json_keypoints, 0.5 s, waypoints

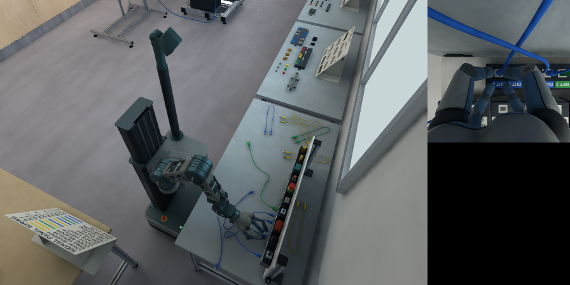R 626 -159 78, 89 0 -46, 32 71 63, 32, tips 0 -25 158, 25 0 157, 0 25 157, -25 0 157. Base. Camera 589 -611 1385, -27 53 -81, 90 44 -1
{"arm": {"points": [519.3, -159.1, 132.9, 617.8, -177.3, 62.0, 634.4, -140.7, 94.4], "thumb": [0.0, -25.4, 157.8], "index": [24.7, 0.0, 157.3], "middle": [0.0, 25.2, 157.3], "ring": [-25.2, 0.0, 157.1]}, "base": [0.0, 0.0, 0.000]}

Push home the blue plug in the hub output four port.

{"arm": {"points": [528.3, -158.2, 130.4, 627.0, -175.9, 60.0, 643.1, -140.6, 91.3], "thumb": [0.0, -22.5, 157.3], "index": [22.2, 0.0, 157.3], "middle": [0.0, 23.1, 157.2], "ring": [-23.4, 0.0, 157.1]}, "base": [0.1, 0.0, 0.000]}
